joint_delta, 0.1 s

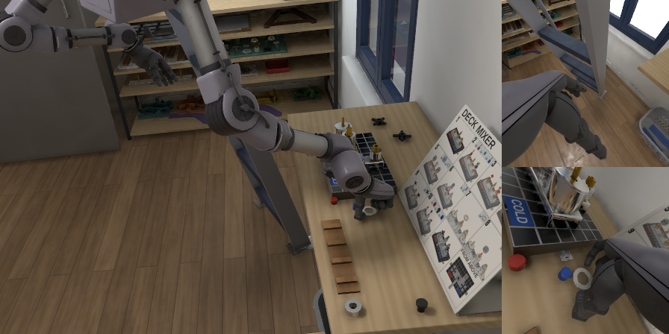R joints -10 28 67 54 -26 -33, 342 -491 1, 0 0 -100, 100 6 0, 30, tips 16 16 109, 24 78 110, 5 43 74, -11 40 66, -27 37 60. L joints -61 5 139 3 -49 58, 158 250 219, 9 -53 -84, -70 -63 33, 96, tips 15 12 123, 26 -105 124, 5 -106 125, -16 -106 122, -40 -102 103. Torso joints 734. Base. Camera -456 -1182 867, 44 70 -56, 80 -59 -10

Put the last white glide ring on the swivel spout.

R510495481512504479499t500500500i500500500m500500500r500500500l500500499 L500502500500500502500 B500500500
